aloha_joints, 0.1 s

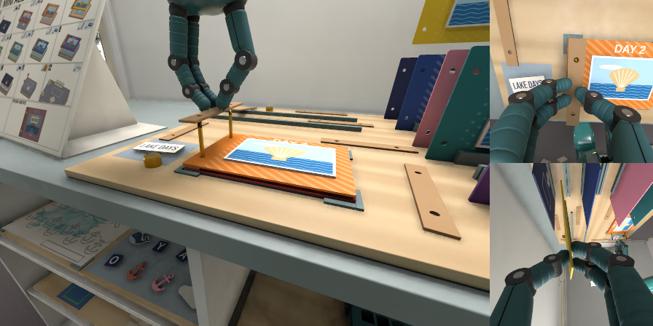R joints 127 70 -79 32 -41 103 11, 640 -336 1051, 9 70 -71, -99 13 1, 0, tips 0 -8 144, 12 7 146, -12 5 145. L joints 128 67 -85 121 -76 82 -18, 428 120 866, -1 0 -100, -15 -99 0, 3, tips 0 13 145, 12 -7 147, -12 -7 147. Torso joints 343. Base. Head 13 25. Camera 180 21 897, 88 21 -42, 23 -97 0
[2.232, 1.169, -1.486, 2.118, -1.327, 1.433, -0.309, 0.02, 0.000, 0.013, 0.145, 0.012, -0.007, 0.147, -0.012, -0.007, 0.147, 2.212, 1.225, -1.377, 0.562, -0.718, 1.799, 0.188, 0.00, 0.000, -0.008, 0.144, 0.012, 0.007, 0.146, -0.012, 0.005, 0.145, 0.343, 0.000, 0.000, 0.000, 0.232, 0.434]

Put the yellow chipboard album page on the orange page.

[2.217, 1.165, -1.492, 2.122, -1.346, 1.421, -0.305, 0.00, 0.000, 0.007, 0.143, 0.012, -0.004, 0.145, -0.012, -0.002, 0.145, 2.211, 1.225, -1.376, 0.562, -0.717, 1.799, 0.188, 0.00, 0.000, 0.015, 0.131, 0.012, -0.016, 0.133, -0.012, -0.011, 0.137, 0.343, 0.000, 0.000, 0.000, 0.232, 0.434]
